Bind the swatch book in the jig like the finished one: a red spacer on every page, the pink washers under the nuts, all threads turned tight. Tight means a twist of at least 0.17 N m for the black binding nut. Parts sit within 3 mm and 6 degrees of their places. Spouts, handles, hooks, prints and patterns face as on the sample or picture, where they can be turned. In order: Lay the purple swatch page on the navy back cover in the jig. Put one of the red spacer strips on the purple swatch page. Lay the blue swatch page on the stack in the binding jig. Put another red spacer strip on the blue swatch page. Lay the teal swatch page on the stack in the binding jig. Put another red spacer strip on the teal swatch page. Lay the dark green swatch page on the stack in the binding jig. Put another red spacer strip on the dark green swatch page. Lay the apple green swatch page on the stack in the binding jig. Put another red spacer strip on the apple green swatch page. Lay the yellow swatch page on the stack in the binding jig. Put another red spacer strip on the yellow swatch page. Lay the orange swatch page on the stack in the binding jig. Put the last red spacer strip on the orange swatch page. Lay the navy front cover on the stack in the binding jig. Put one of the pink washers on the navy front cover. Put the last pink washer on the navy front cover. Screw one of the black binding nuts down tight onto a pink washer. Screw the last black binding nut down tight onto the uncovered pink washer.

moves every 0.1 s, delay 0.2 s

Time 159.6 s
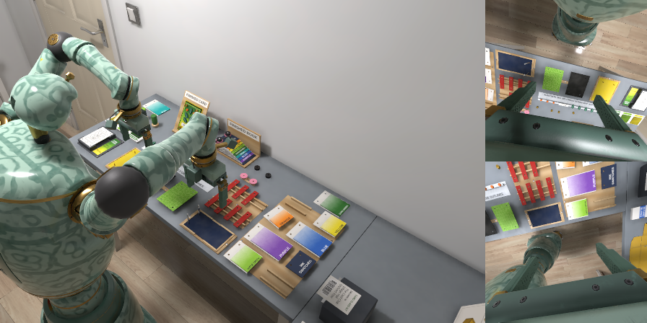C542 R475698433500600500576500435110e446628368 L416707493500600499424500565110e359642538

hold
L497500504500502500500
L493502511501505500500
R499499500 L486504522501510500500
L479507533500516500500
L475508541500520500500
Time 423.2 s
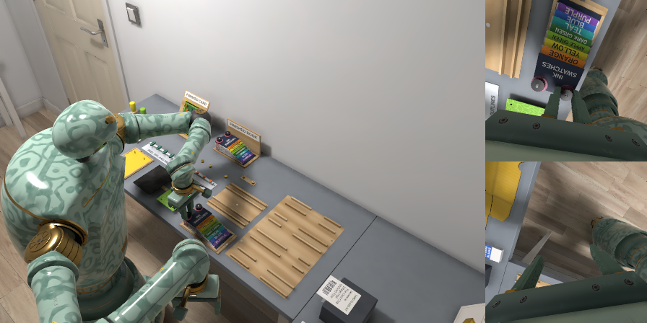C542 R472738370501600500400501502088e420690320 L453763468500600500429500430022e460718540

L500499500501552500500
L500499500500551500500e496519496
L500500500500547500510
L500500500500529499500
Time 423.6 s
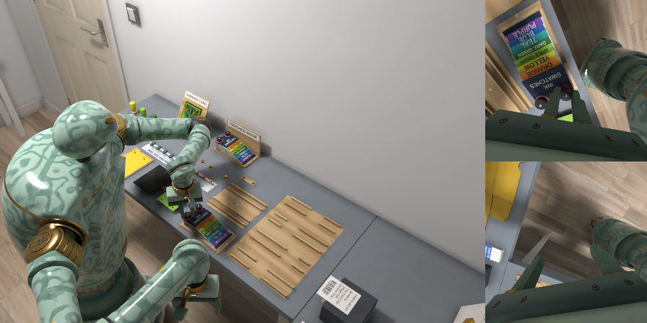C542 R472738370501600500400501502088e420690320 L453763468499600500400499509022e459726538

L500499500500511499500
hold
L499500501500496500500
L499500500500478500500
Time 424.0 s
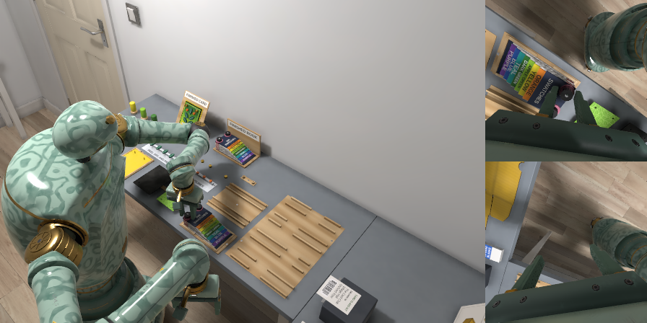C542 R472738370501600500400501502088e420690320 L453763468500600500406500535032e458728538

L499500500500459500500
L500499500500450500500e503484504
L500499500499449500500
L499499500499449500500
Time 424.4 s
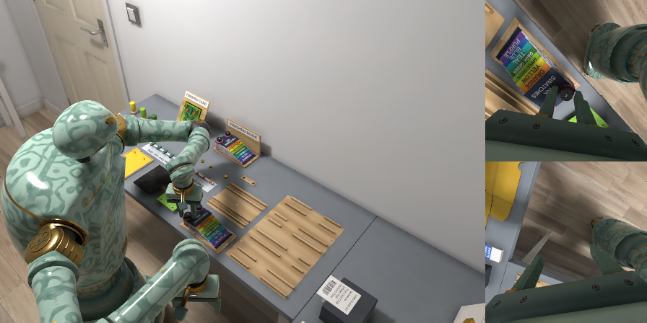C542 R472738370501600500400501502088e420690320 L453763468500600500400500494032e459723539

L499500500499448500500
L500500500500448500500
L500499501500448500500e503485501
L499499500499449500500
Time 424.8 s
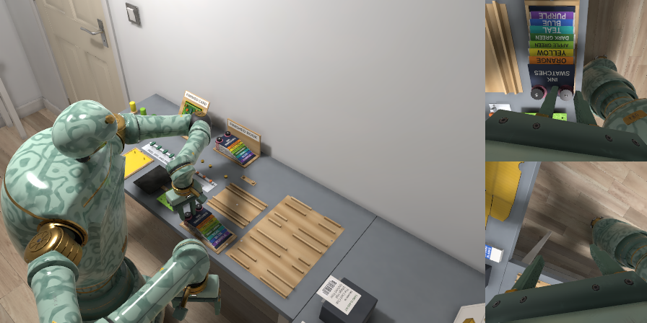C542 R472738370500600500400500502088e420690320 L453763468500600500440500420032e460715540

L499499500499449500500
L500499500500448500500
L499499500500448500500
L499500500499449500500
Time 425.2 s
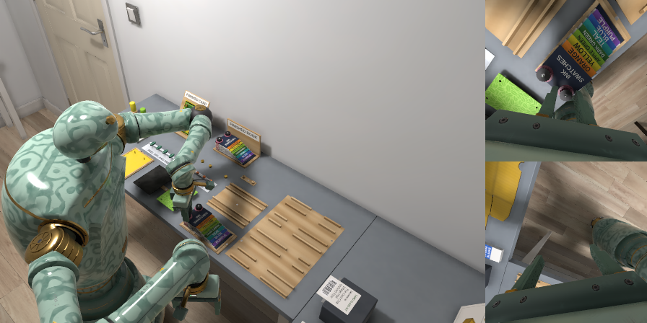C542 R472738371501600500400501502088e420690320 L453763468500600500513500401032e461708540

L500500500499449500500e500487500
L500499501500448500500
L499499500500448500500
L499499500499449500500
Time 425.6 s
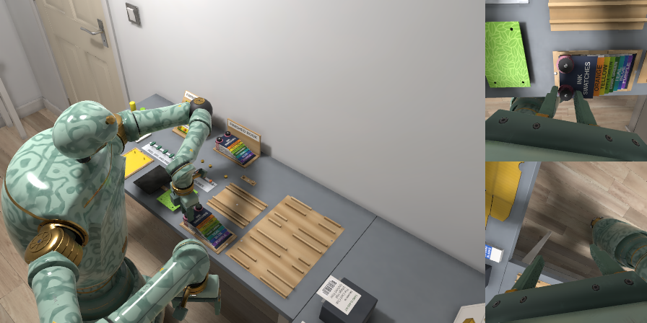C542 R472738371501600500400501502088e420690320 L453763468500600500572500430032e461701540

L499499500499449500500
L500499500500449501500
L500500500500449501500e499486497
L499500500500448500500
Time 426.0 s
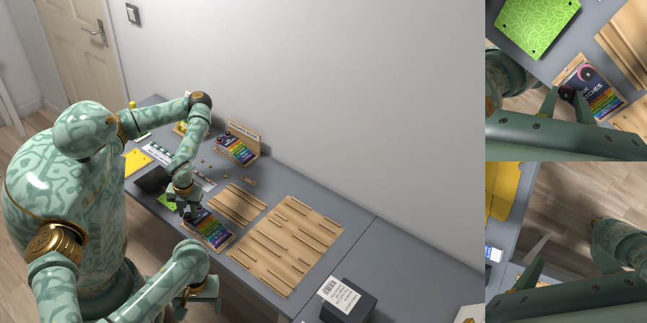C542 R472738371501600500400501502088e420690320 L453763468500600500600500500032e461694539

L499499500500448500500
L500499500499449500500
L500499501499452500500e498489498
L499499501500470500500
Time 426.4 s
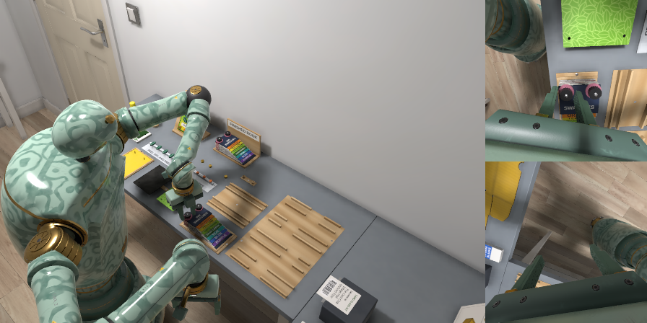C542 R472738370501600500400500502088e420690320 L453763468500600500571500570032e460687538

L499499500500489500500
hold
L499500500
L500500500500501500482
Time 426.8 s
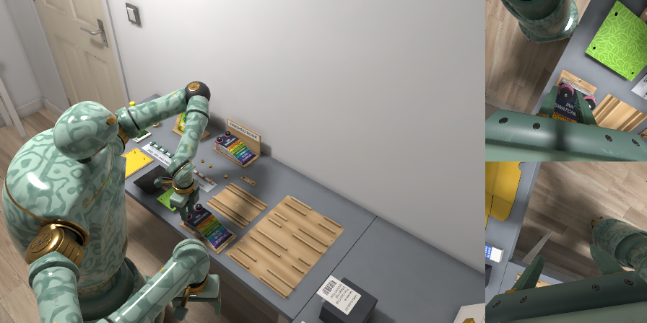C542 R472738370501600500400501502088e420691320 L453763468500600500541500591032e460685537

L500500500
hold
hold
L500500500500503500500
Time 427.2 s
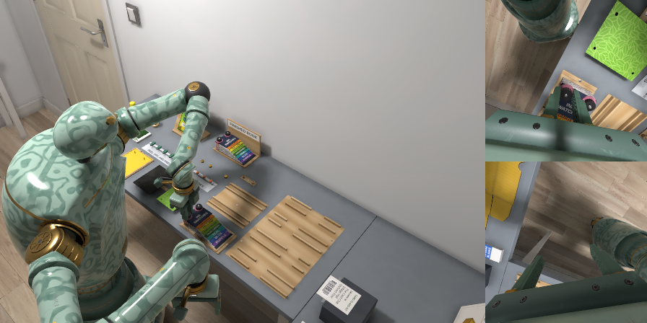C542 R472738370501600500400501502088e420691320 L453763468500600500542500591022e460685537

L500500500500521500500
L500500500500541500500
L500500500501550500500
L500500500501551500500
